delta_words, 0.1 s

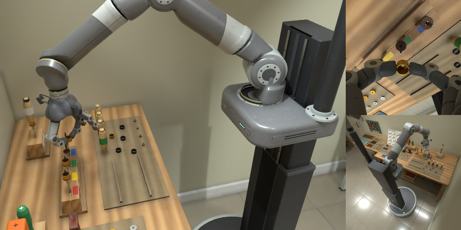R -353 681 910, 0 100 1, 48 -1 88, 17, tips 0 -22 158, 30 105 171, 0 18 160, -30 105 171. Base. Camera 1721, 1 54 84, 100 -1 0

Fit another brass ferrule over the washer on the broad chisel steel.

R left 1 down 1 near 3 tipaway 0 close 15t500502499i500500500m500497499r500500500 B500500500
